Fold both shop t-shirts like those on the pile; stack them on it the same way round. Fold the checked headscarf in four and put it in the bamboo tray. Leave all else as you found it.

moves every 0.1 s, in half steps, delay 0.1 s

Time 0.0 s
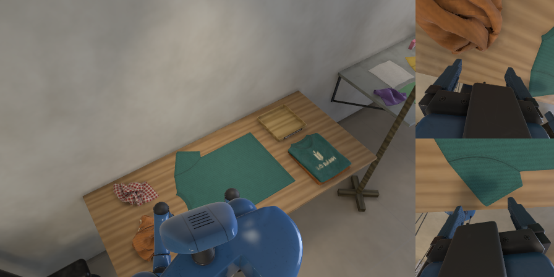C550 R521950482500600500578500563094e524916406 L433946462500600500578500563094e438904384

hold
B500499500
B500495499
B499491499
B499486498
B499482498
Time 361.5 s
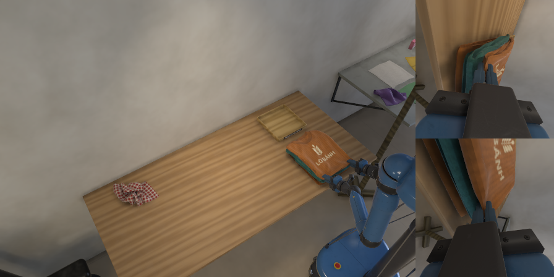C550 R715966585453546575476411539007e811919505 L670966557454546576476411540007e692920435

R498494500
R500494500500500500504 L500496500500500500504
R502496498 L502494498
R503496494 L503496494
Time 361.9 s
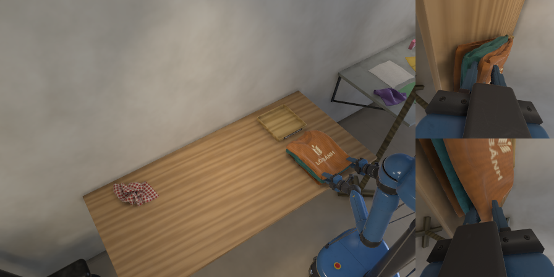C550 R715965585453546575476411539031e811919505 L670965557453547575476411540031e692920435

R507496487 L507496487
R510496483 L510496483
R514496479 L514496479
R516496476 L516494476
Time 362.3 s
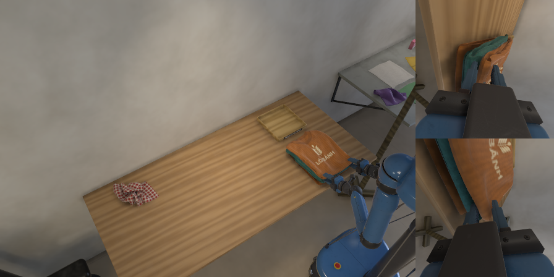C550 R716964583453546575476411540031e814918504 L671964555453547575476412540031e691919433

R516492474 L516492474
R516490474 L516492474
R514488479 L514488479
R510484483498500500500 L510484483
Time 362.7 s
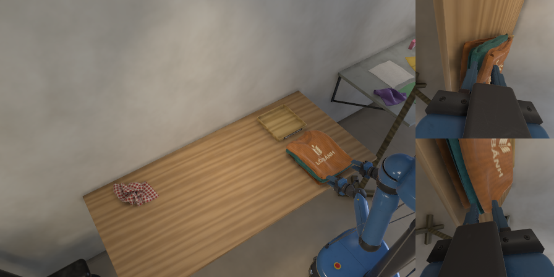C550 R720963577453546575476411540031e820916505 L675963549453547575476411540031e687918428

R507478487 L507476489498500498500
R505470493498500498500 L503470494
R502458496 L504460496498500498500
R502450496498500498500 L502452496
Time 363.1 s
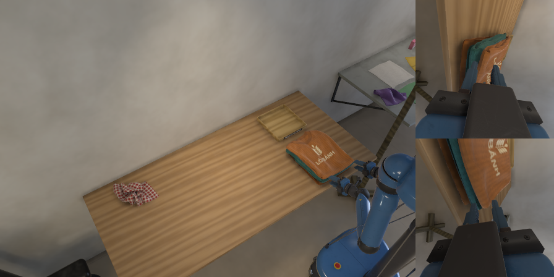C550 R722958574454548575475412541031e823915505 L676958546454548575475412541031e685916426

R502444498498500498500 L502444498498500498500
R502444498498500498500 L500442498
R500464500 L500464500498500500500
L500488500
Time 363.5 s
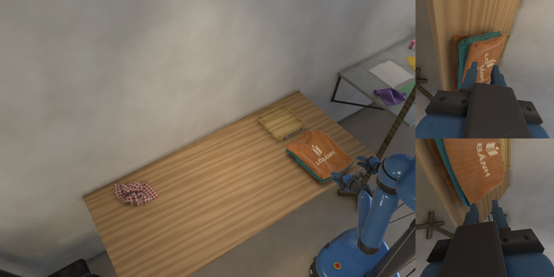C550 R722946574454550574474413542031e825914505 L677946546455549574474413542031e685916424

hold
R500500500
hold
B500502500
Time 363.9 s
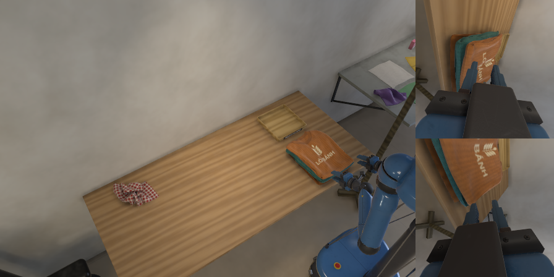C550 R722945574454550574474413542031e825914505 L677944546454550574474413543031e685916424

B501505500
B502510500
B503514500
B504518500
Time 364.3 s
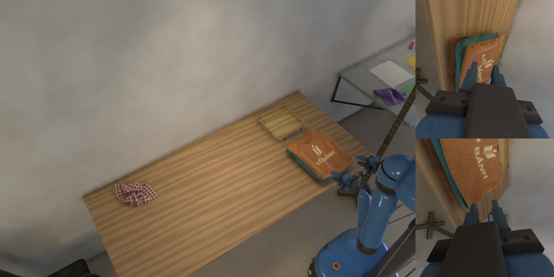C550 R720945573454550574474413542031e823914504 L674944545454550574474413543031e683916424

B504521500
B505525500
B506528500
B507532500
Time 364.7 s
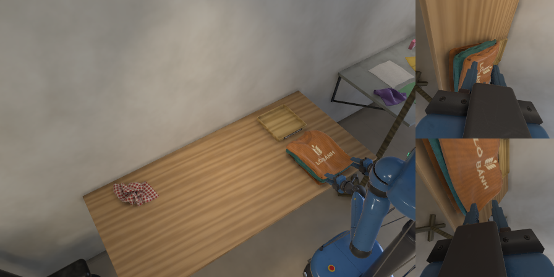C550 R710945569454550574474413542031e814914501 L664944541454550574474413543031e674916420

B507536499
B508539499
B508542500
B509546500
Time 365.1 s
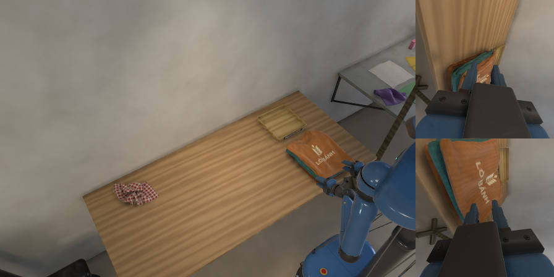C550 R695945563454550574474413542031e799914495 L649944535454550574474413543031e659916415

B509548500
B510551500
B511554500
B512556499
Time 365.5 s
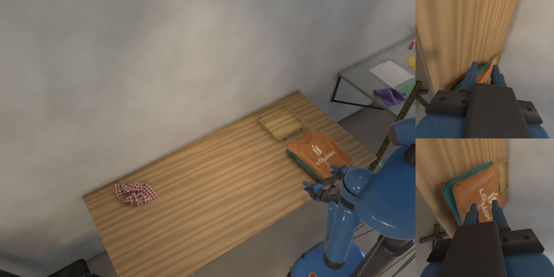C550 R674945555454550574474413542031e779914488 L628944527454550574474413543031e639916407

B512558500
B512561500
B512562500
B512563499
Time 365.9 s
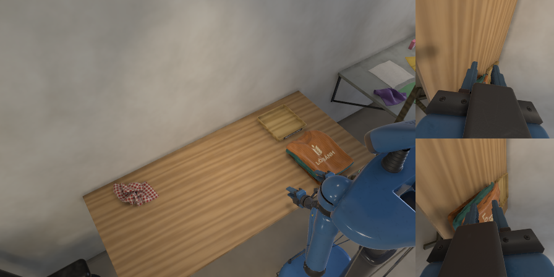C550 R645945545454550574474413542031e748914476 L600944517455550574474413543031e608916396

B513565499
L500500500 B514567500
B514568500
B514568500
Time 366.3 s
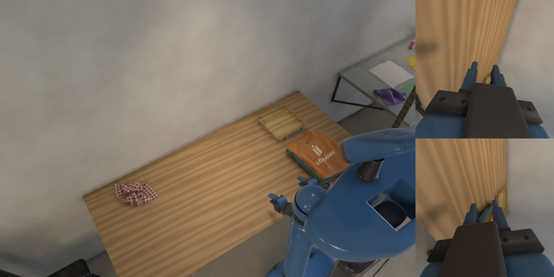C550 R621944536454550574474413542031e727914468 L576944508455550574474413543031e587916388

B514569500
B514569499
B513569499
B513569500
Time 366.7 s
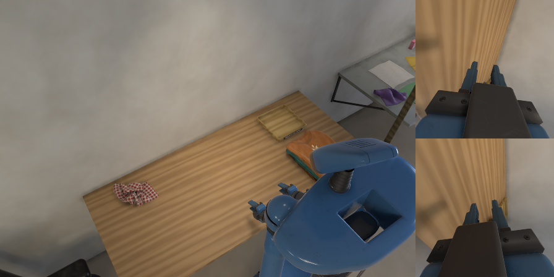C550 R592945525455550574474413542031e698914457 L546944497455550574474413543031e557916377

B514569500
B514569500
B514567500
B513566499
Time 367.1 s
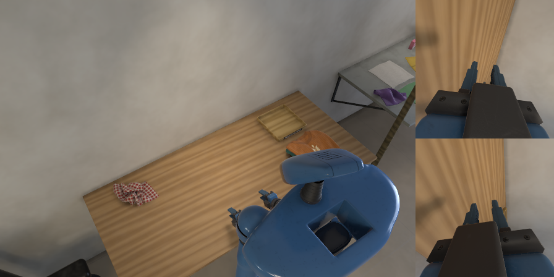C550 R563945514455550574474413542031e669914446 L517944486455550574474413543031e528916366

B513565499
B513563500
B513562500
B512561500
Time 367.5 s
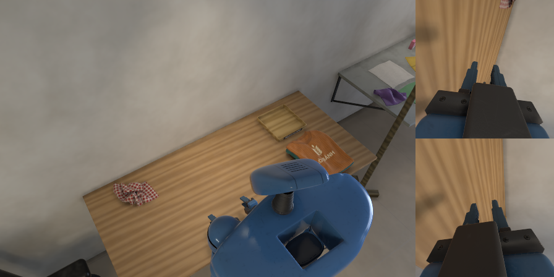C550 R536944504455550574474413542031e641914436 L490944476455550574474413543031e501916356

B511558500
B511555500
B511553499
B510551499
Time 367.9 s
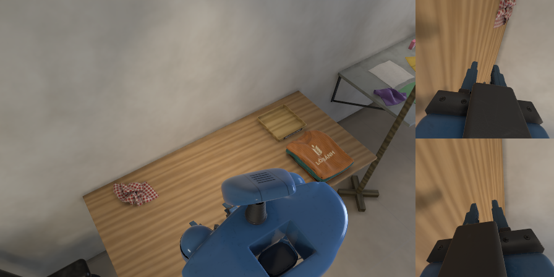C550 R511944495455550574474413542031e616914427 L465945467455550574474413543031e476916347

B509548500
B509544500
B509542500
B508539500
